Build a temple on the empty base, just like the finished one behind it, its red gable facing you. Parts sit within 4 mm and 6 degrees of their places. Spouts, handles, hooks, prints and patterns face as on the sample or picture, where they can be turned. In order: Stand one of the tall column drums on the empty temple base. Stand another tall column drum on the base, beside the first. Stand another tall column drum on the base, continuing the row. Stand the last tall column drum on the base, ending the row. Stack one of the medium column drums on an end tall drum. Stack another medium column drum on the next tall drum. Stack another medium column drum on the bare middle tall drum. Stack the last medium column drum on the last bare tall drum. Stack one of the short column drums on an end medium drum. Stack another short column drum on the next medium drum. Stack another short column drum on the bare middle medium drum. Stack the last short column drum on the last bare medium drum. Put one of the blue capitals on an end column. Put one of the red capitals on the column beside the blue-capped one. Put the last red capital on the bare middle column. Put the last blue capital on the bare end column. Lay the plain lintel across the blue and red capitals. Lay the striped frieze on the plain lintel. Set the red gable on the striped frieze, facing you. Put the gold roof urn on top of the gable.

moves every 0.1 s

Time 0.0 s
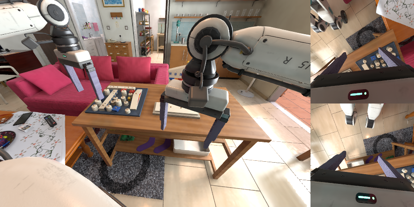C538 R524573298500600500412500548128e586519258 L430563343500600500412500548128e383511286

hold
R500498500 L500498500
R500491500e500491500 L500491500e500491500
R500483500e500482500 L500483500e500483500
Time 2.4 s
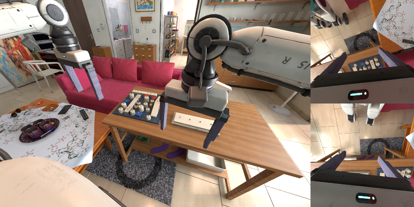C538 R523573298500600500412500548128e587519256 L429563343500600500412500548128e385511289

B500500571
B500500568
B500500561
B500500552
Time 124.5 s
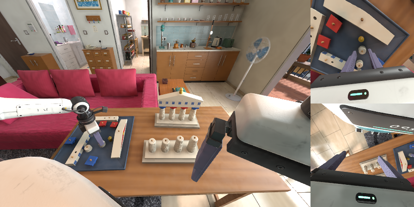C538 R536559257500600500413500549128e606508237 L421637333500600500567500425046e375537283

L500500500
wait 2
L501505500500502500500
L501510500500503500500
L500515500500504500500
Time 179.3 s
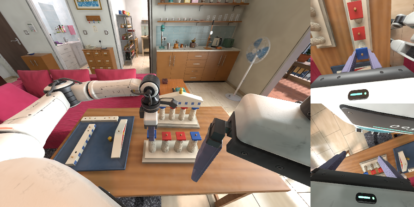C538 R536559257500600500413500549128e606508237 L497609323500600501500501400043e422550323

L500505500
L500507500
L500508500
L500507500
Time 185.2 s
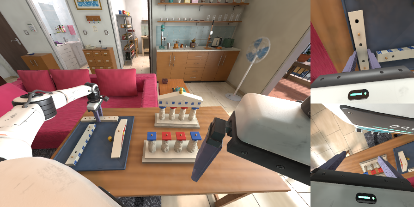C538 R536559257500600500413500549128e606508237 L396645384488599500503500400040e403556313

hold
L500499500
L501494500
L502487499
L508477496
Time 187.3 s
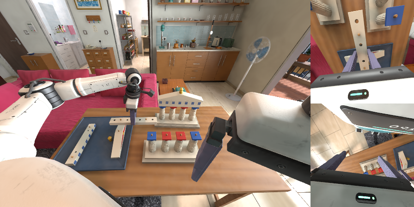C538 R536558257500600500413500549128e606507236 L472611348488599500502500400040e410548318

L546487477
L547487478
L547487478
L546487478500501499500e539489511
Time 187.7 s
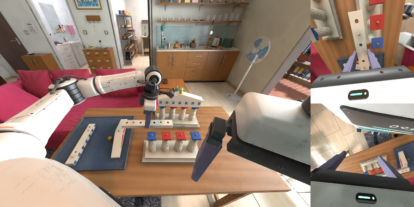C538 R536558257500600500413500549128e606508236 L493606338488599499501500400040e426548324

L546487478e539483509
L546487477e542480507
L546487477e543482504
L543489480e541489502
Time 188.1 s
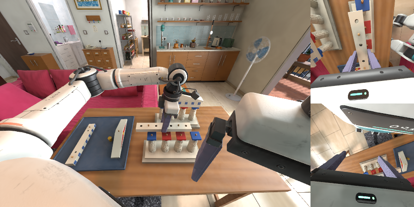C538 R536559257500600500413500549128e606508236 L513601328488599500500500400040e444541327

L537493482e536495499
L526499487e525500499
L515504493e514502499
L506506497e506502500
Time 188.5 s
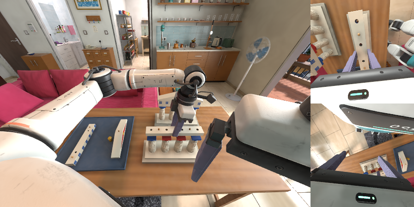C538 R536559257500600500413500549128e606508237 L523601323488599500500500400040e456540327

L502504499
L500502500
hold
hold
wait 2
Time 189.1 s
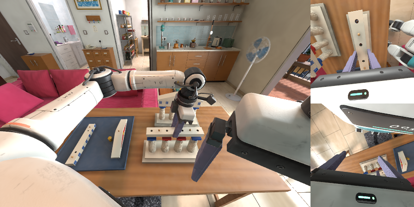C538 R536559257500600500413500549128e606508236 L523602323488599500500500400040e456541327

L500501500
L500504501
L500506501
L500506500
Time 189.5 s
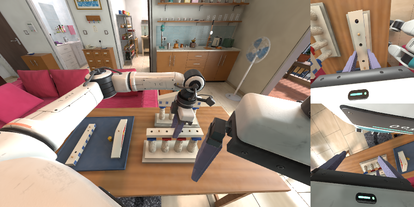C538 R536559257500600500413500549128e606508236 L523605324488599500500500400040e456542327

L500506500
L500505500
hold
hold
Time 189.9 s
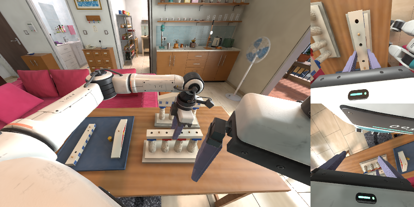C538 R536559257500600500413500549128e606508236 L523607324488599500500500400040e456543327

hold
L500500500500500500510
hold
hold
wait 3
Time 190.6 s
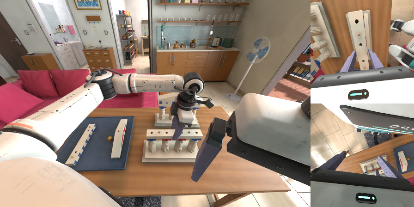C538 R536559257500600500413500549128e606508237 L523607324488599500500500400050e456543327

L500497500
L500491500
L496484500
L491477501
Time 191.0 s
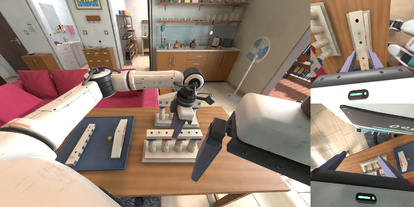C538 R536559257500600500413500549128e606508237 L523603324488599500500500400050e456541327

L480476502e483478501
L468483503501501500500e470479501
L458494504500503500503
L452504505499507500500
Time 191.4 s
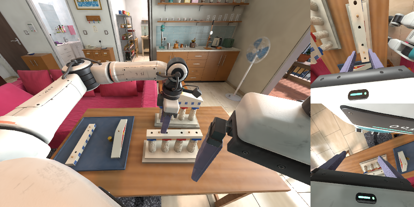C538 R536558257500600500413500549128e606508237 L507596325489599501497500400052e442535327

L450510505500511500500
L452513505500515500500
L455515504499517499500
L458515505499518499500
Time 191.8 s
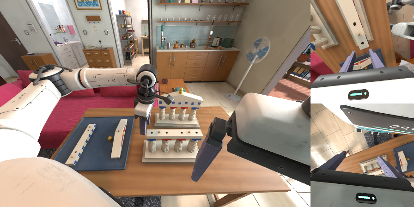C538 R536558257500600500413500549128e606508236 L486602327491600503474500404053e420538323

L459514505499518500500
L459514504500518500500
L459514504500518499500
L459514504499518499500
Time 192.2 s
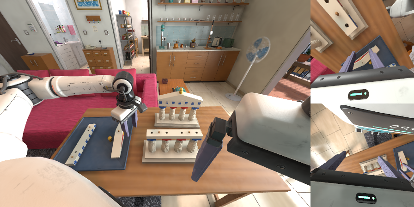C538 R536558257500600500413500549128e606508237 L468608329494600505448501415053e401541313

L459514504499519499500
L459514504499519499500
L459514504499518500500
L459514504499518500500
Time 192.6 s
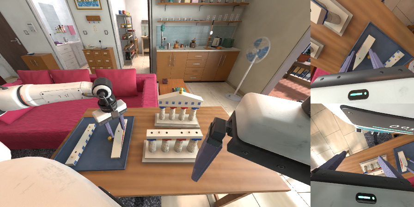C538 R536558257500600500413500549128e606508237 L450614331497600504426501432053e385542299

L459514504499518500500
L459514504499519500500
L459513504499519500500
L459514504499518500500
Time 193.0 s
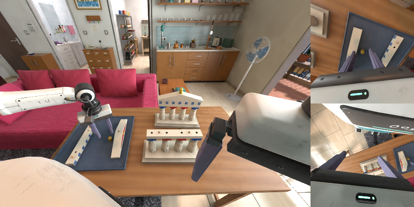C538 R536558257500600500413500549128e606508237 L432620333499600503410500456053e376540285

L459514504499518500500
Re501500500 L459514504498519500500e491499478
L457514504498518500500
L454515504499517500500
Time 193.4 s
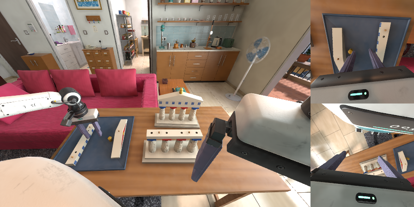C538 R536559257500600500413500549128e606508237 L413627335500600501402501481053e372539275

L453516503499515500500
L453516504500511500500
L459516504500507501500
L469514503e499503498
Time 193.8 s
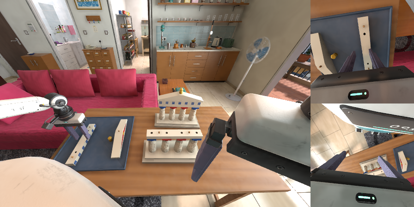C538 R536559257500600500413500549128e606508237 L394634336500600500400500496053e371537271

L482511502
L493507502
L499504500
L500502500
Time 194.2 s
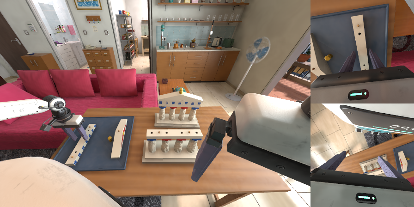C538 R536559257500600500413500549128e606508237 L391637336500600500400500496053e371538271

hold
hold
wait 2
L500504500
L500509501500501499500
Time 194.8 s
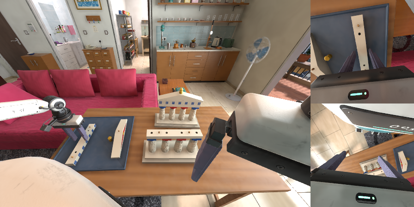C538 R536559257500600500413500549128e606508237 L391638337500600500400500496053e371538271

L500515501
L500517501
L501514500
L500509500
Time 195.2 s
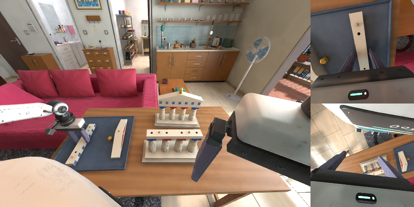C538 R536559257500600500413500549128e606508237 L391644337501600500400501497053e372539275

hold
hold
L501500500500500500471
hold
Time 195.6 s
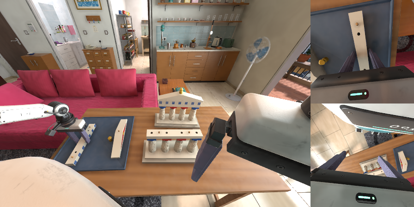C538 R536559257500600500413500549128e606508237 L391645337501600500400501497053e372539275

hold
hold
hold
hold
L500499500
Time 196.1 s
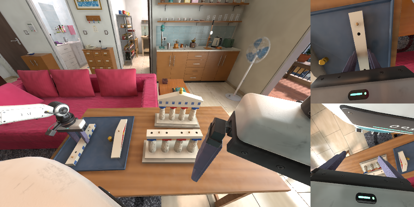C538 R536559257500600500413500549128e606508237 L391645337500600500400500497040e372539275

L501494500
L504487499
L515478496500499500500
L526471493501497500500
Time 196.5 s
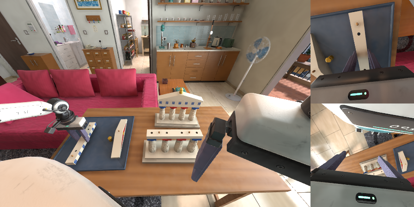C538 R536559257500600500413500549128e606508236 L395639335501600500400501495040e372538273

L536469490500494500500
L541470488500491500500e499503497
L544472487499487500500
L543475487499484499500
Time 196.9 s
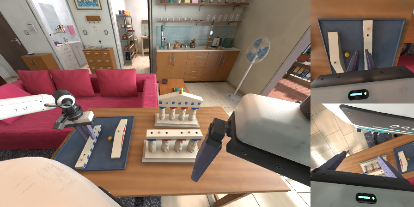C538 R536559257500600500413500549128e606508237 L413626330500600501402500479024e371538271

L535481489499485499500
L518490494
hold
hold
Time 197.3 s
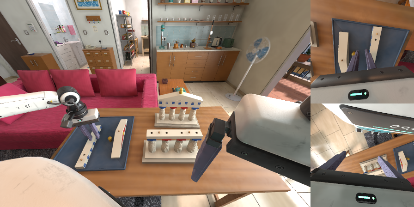C538 R536559257500600500413500549128e606508237 L420622328500600500405500469024e371538273

L499501500500500500500
L496503501
L491507502500502500528
L483512504500507500500
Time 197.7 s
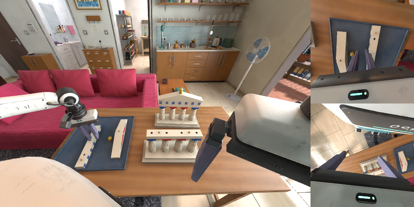C538 R536559257500600500413500549128e606508237 L417624329500600500404500472024e371538272

L477517506500511500500
L475520507500513500500
L476521507500512500500
L479519506500509500500
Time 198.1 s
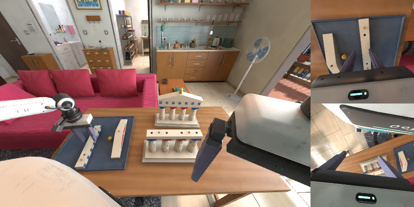C538 R536559257500600500413500549128e606508237 L407633332501600500401501489052e371537271

L483517505
L490512503500501501500
L496506501
L499502501
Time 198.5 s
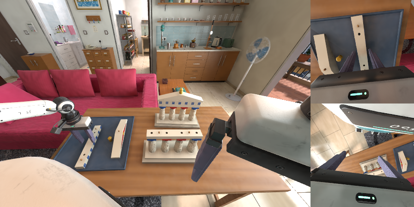C538 R536559257500600500413500549128e606508237 L403637333500600500400500492052e371538273

hold
hold
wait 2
L501504500
L501510500500501500500
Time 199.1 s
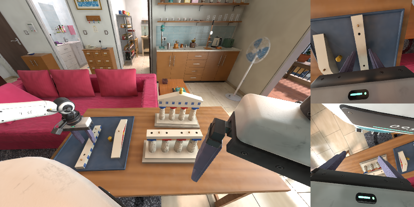C538 R536559257500600500413500549128e606508237 L403639333500600500400500492052e372538273

L501515500
L501517501
L501514501
L500509500
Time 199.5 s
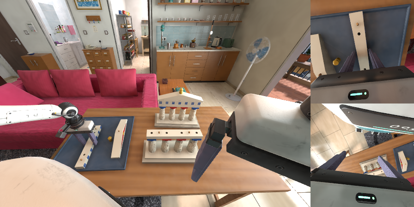C538 R536559257500600500413500549128e606508237 L404645333500600500400500493052e373538277

hold
hold
L501500500500500500472
hold
hold
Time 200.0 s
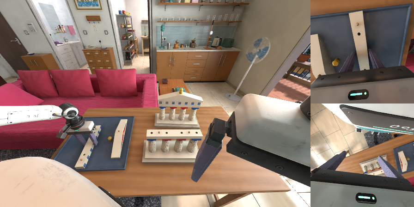C538 R536559257500600500413500549128e606508237 L404646333500600500400500493052e373538277

hold
hold
hold
L500499500
L500494500
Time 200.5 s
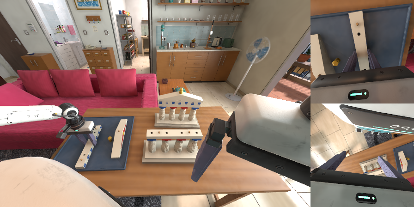C538 R536559257500600500413500549128e606508237 L404645333500600499400500493040e373538277

L502487499
L510476497e496501490
L518468495500499500500
L529465493501495500500
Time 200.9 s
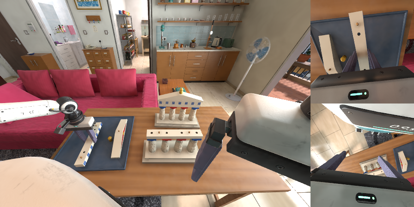C538 R536559257500600500413500549128e606508237 L409634331500600500400500491040e372538274

L537466489500492500500
L540468488500488499500
L541471488500485499500
L539474489500483499500
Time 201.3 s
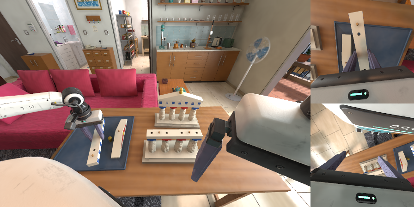C538 R536559257500600500413500549128e606508237 L427621326500600501404500471040e372538275

L538476490499482500500
L538477490499481499500
L538478491500482499500
L539479492500482500500
